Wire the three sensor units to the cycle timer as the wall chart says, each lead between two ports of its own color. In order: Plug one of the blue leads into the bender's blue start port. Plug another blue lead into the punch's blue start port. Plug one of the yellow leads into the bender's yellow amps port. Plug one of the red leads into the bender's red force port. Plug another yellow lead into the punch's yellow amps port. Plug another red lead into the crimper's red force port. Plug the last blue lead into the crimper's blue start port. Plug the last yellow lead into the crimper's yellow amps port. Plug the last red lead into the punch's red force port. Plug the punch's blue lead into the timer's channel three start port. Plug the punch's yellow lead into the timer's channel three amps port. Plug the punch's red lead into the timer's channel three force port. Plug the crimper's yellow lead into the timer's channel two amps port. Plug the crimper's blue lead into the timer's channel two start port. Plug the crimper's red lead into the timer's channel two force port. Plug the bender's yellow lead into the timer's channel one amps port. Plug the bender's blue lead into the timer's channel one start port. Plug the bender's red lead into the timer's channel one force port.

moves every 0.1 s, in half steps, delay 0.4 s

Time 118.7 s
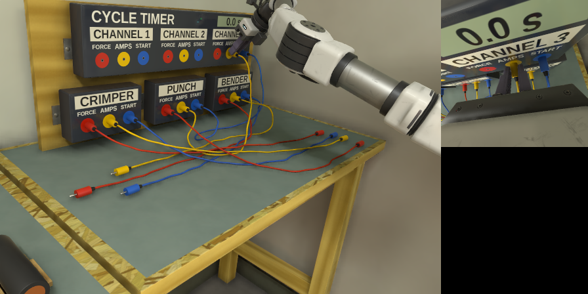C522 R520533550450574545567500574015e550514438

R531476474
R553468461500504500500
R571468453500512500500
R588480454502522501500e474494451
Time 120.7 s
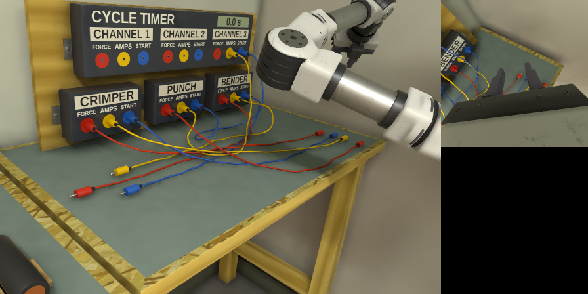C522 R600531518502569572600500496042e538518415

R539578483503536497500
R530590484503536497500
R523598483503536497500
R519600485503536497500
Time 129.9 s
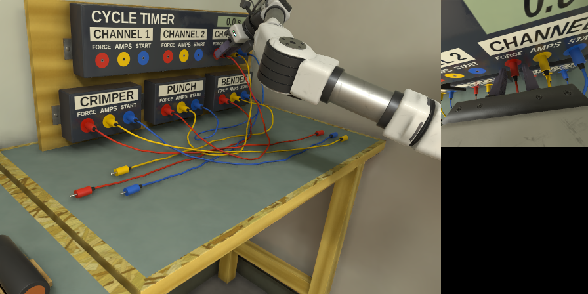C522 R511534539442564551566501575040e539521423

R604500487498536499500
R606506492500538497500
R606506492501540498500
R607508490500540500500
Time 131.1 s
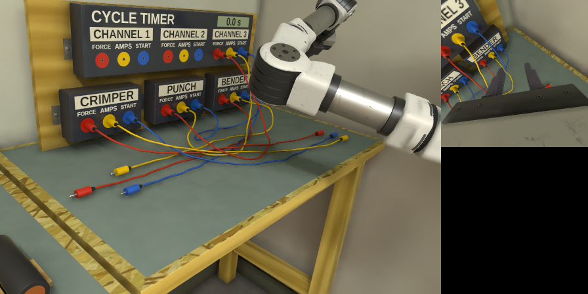C522 R569529526484564575598500521042e534524410

R576538489500538500500
R566548489500538500500
R555558489500538500500
R543570490500538497500
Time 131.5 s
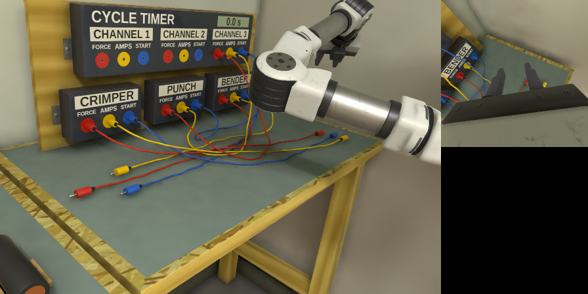C522 R590532523506564577600500493042e535529414

R535580491500538497500
R524590491500538500500
R518596492500538500500
R515596492500538500500e511582494
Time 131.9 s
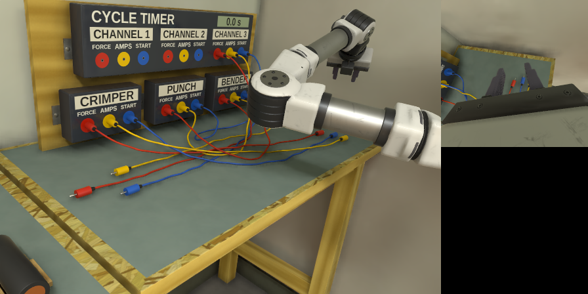C522 R605542521526564572594500465042e534538416

R514584493500532500500
R510566495499522502500
R507542495499514502500
R501522498
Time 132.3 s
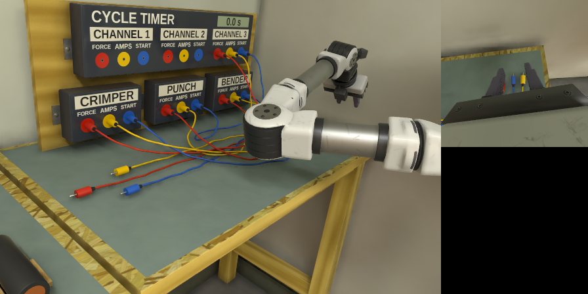C522 R610560519546564562580500440042e535554414

R498510499
hold
hold
R500500500
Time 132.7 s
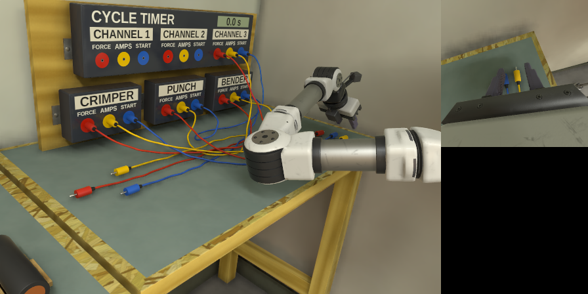C522 R613575518556564552568500427042e537565414

hold
R500508500500500500479
R500524500500498500500
R499534502
R499536502
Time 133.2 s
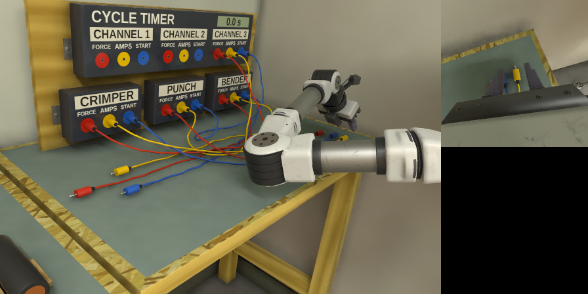C522 R612576518556564552568500427042e537566413

R502534501
R502528501
R500520500
hold
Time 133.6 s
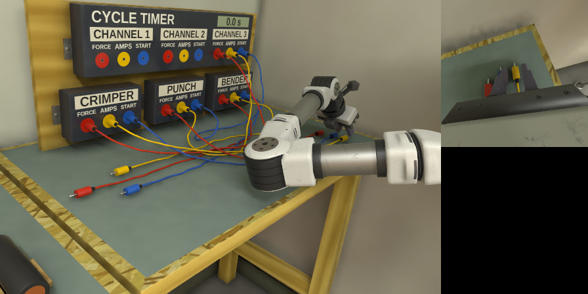C522 R612581518556564552569500427023e537568412

hold
R500502500500500500479
hold
hold
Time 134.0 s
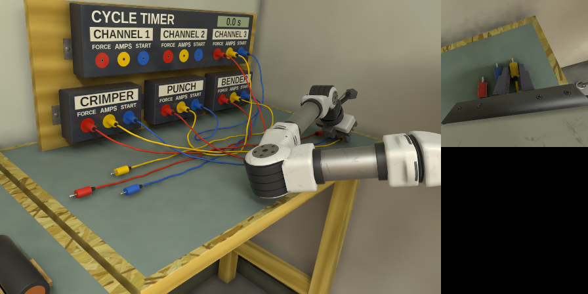C522 R612586519556564553569500427021e538571411

R501502498
R501498498
R501478498500498500500
R497452500500494500500
R492424503500486500500
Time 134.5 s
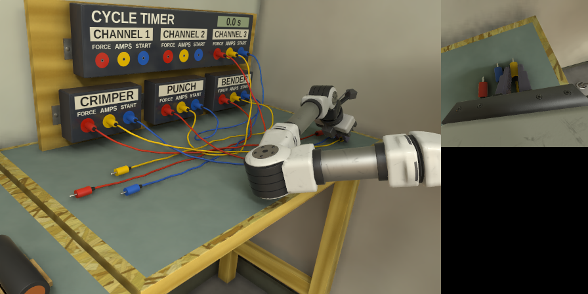C522 R612586519556564553569500427015e538572411

R488404505500476500500
R486394504500470500500
R483392504500468500500
R479392503500468500500e494426510
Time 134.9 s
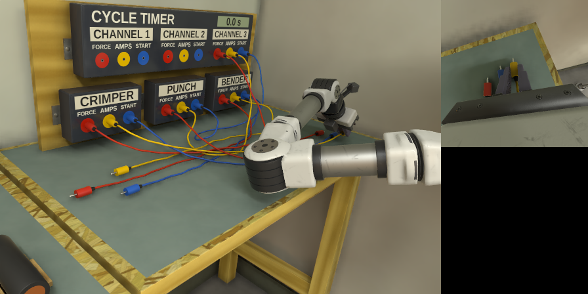C522 R612580518554564554571500430015e537569412

R472394505501466498500
R459404501501464498500
R445416499500462500500
R426430496500462500500
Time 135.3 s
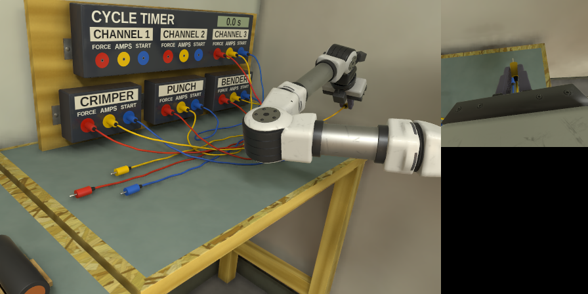C522 R609557519541564565585500447015e534554414

R413446493500462500500
R400466487500464500500
R393478483500464500500
R387490481499466502500
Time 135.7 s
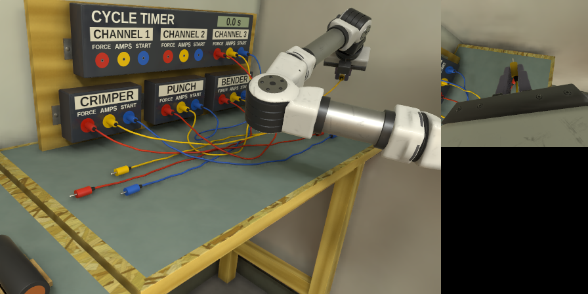C522 R599537519522564573596500471015e534538413

R387496478499468502500e492502451
R387500478499468502500
R387500478500466500500
R387498478500466500500
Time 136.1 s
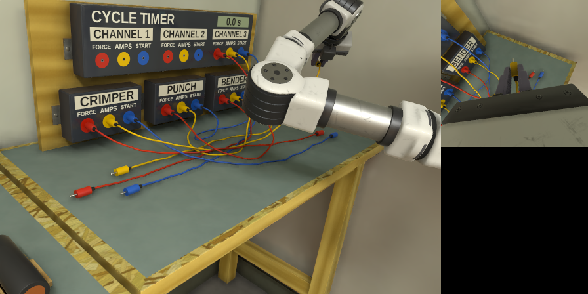C522 R577530516502564577600499498015e532531404

R385498479500468500500
R387498481500468503500
R388498479500468503500
R388498476499468502500
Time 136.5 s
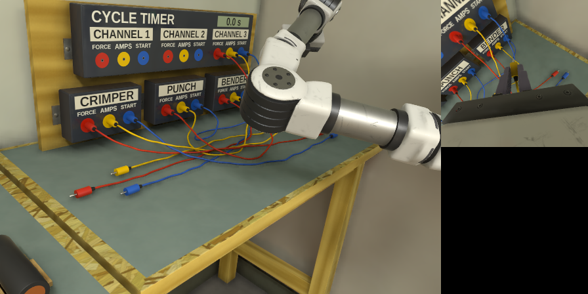C522 R553530511483564575597499522015e531531394

R387500478500468500500
R388500479500466500500
R390500480499466502500
R399512494499468502500
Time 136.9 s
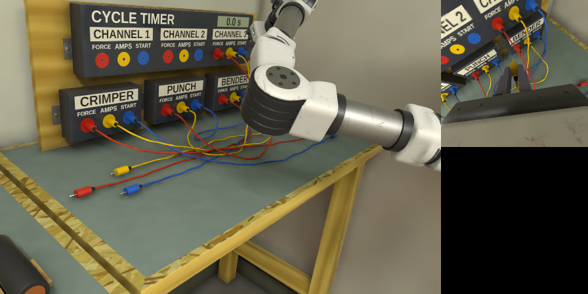C522 R528529507466564569589500545015e531530387

R414524513502470501500
R438526525500480503500
R461516527499490502500
R480506520500496500500
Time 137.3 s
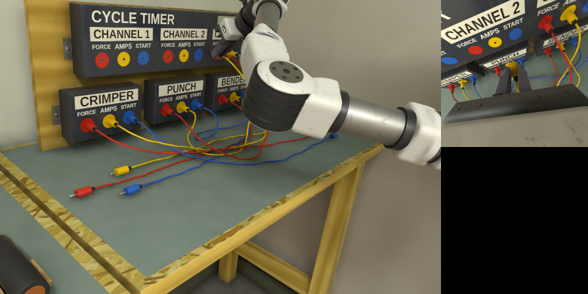C522 R504530503451565558576500565015e531528386

R491502511
hold
hold
R500500500
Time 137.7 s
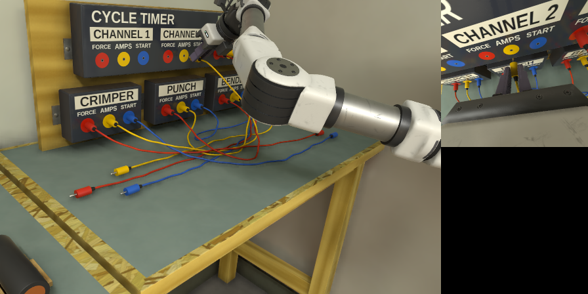C522 R492534507443565551567500574015e531528393

hold
R499500502
R493498505
R488498511
R485498514
R485500514
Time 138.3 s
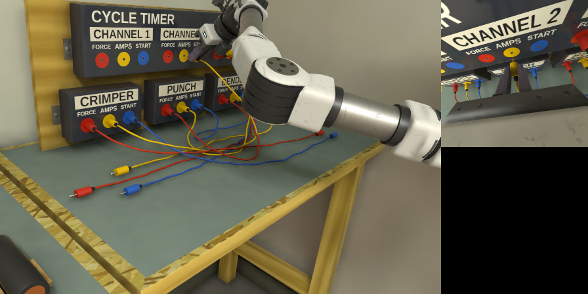C522 R491534508443564551567500575015e531528394

R483500514
R480500517502500501500
R480500517
R481500515502500504500
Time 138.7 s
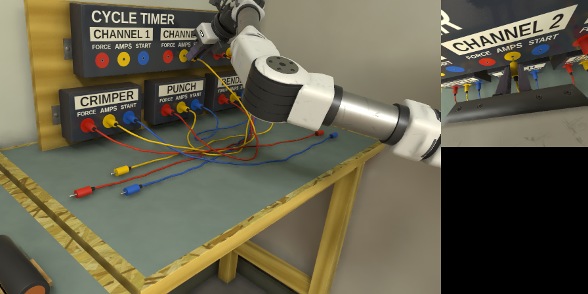C522 R489534510443565551567500575015e531527396

R484500512
R486500509
R493500505503500503500
R498500499
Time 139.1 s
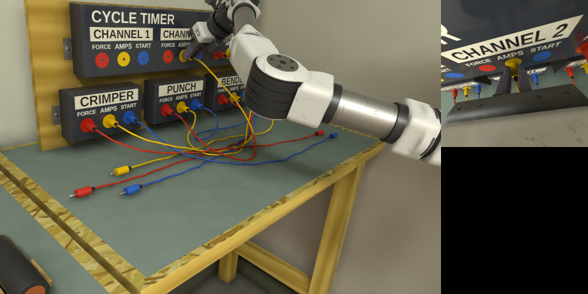C522 R486534512444565551567499574015e532527399

R498500499502500501500
hold
hold
R500500500500500500511
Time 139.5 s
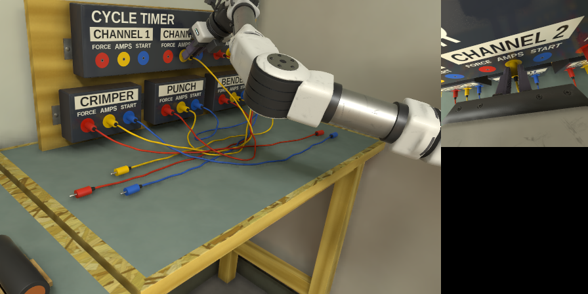C522 R486534513443565551567500575015e532527400

hold
hold
hold
hold
hold
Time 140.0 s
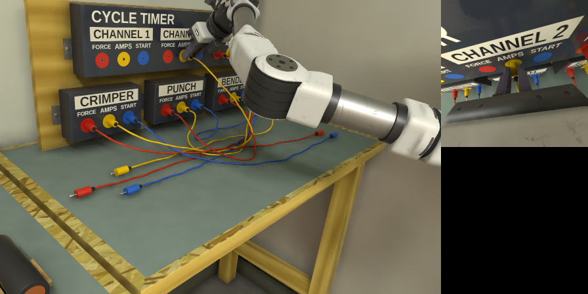C522 R486534513443565551567500574015e532527399

R508492494500500500516
R523480480
R545470470500502500500
R572464467500508500500e499492462
R594472481501518498500
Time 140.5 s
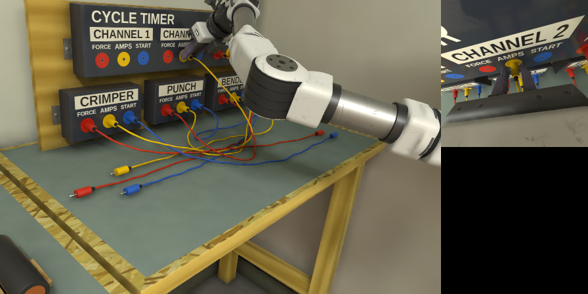C522 R486534512443565551567500574033e532527399

R605490504501526498500
R612502521500532500500
R615506526500536500500
R617506528498536499500
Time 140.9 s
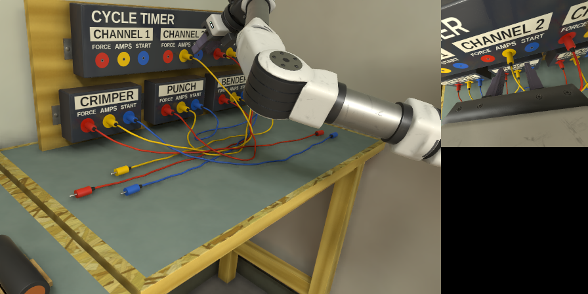C522 R498527506445564553570500572042e531525393

R617506528498536499500
R618506526501536498500
R616506525501536498500
R615504524498536499500
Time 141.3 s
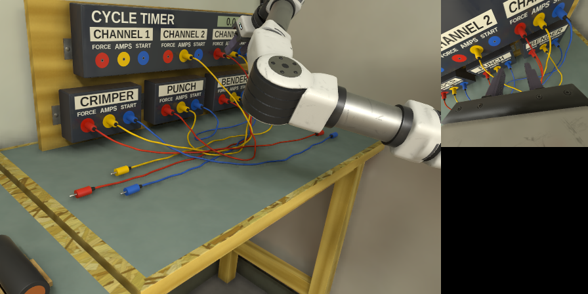C522 R522527510459564565585500553042e531527391

R616504525498536499500
R618506523500536500500e503516542
R616506522500536500500e505516546
R615510521501536498500
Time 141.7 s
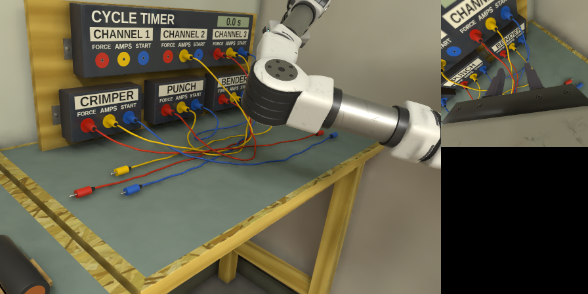C522 R547529515478564573596500529042e531528395

R612518521501538498500
R603530519500538500500
R590542515500538500500
R576558511500538500500
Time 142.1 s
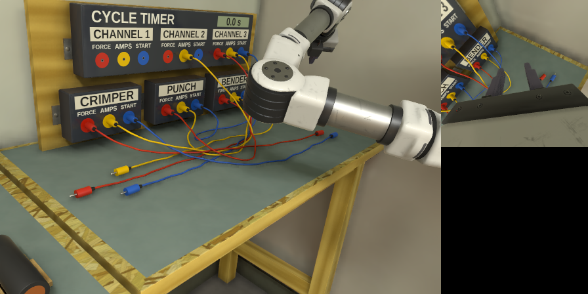C522 R573530520498565576600500503042e532530404

R563574507498538499500
R548590502500538497500
R535602499501538498500
R522606496500536500500
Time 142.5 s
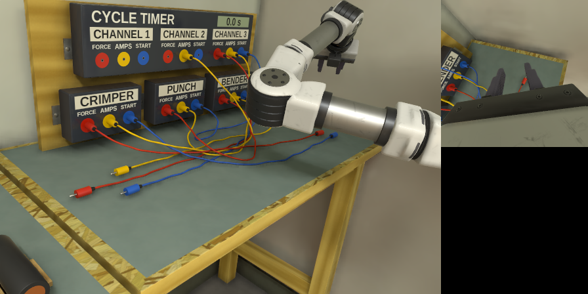C522 R594537524519564574597501475042e534535413

R517604496500534500500
R514590496500528500500e512570495
R511568496500520500500
R507544498500512500500
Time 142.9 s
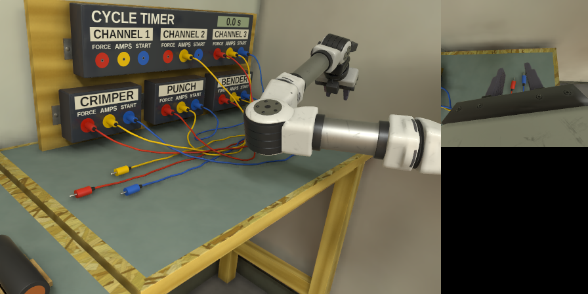C522 R603557525539564566586500449042e535550415

R501524498
R498510499
hold
hold
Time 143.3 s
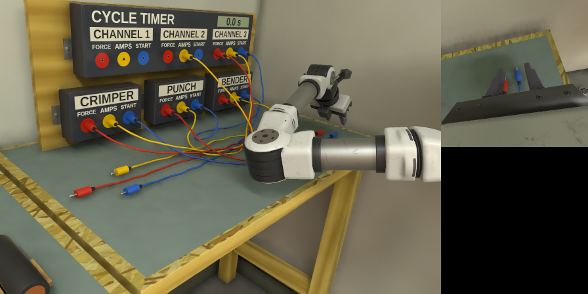C522 R606574524551564558575500434042e537565414

hold
R500516500499500502485
R502530501
R502536501
R500532500500498500500
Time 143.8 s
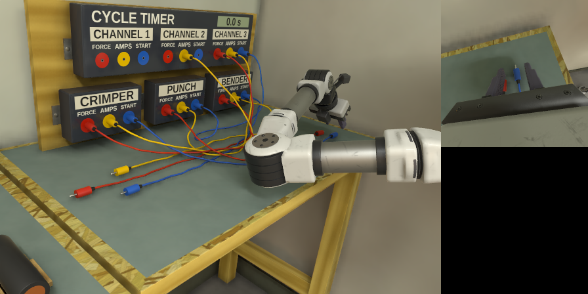C522 R606577524551564557574500433042e537567414

R498528499
R500522500
R500514500
hold
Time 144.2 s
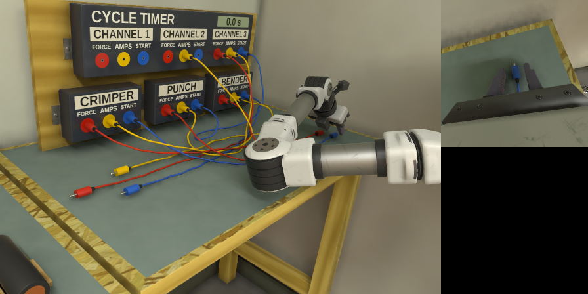C522 R606583524551565557574500433032e538569413

hold
R500500500500500500473
hold
hold
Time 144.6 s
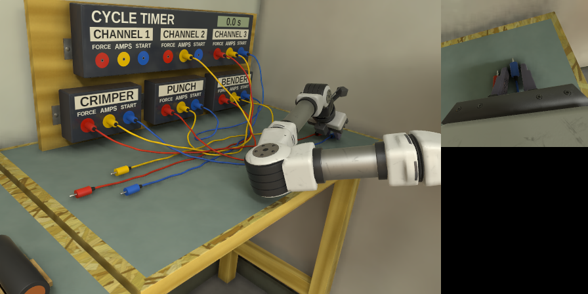C522 R606586524550565557575500434027e538571412

hold
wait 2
R501498498
R500478500500498500500
R497452503500494500500
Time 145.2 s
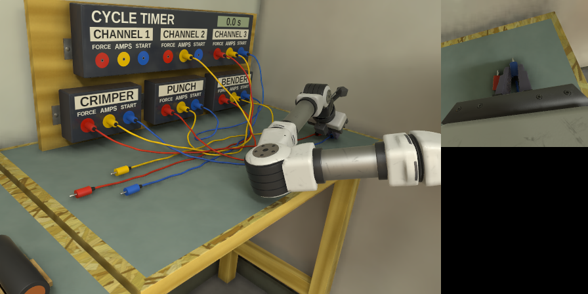C522 R605586524550565557575500434016e538571412

R495426503500486500500
R489406504500476500500
R485396505500470500500
R485392505500466500500
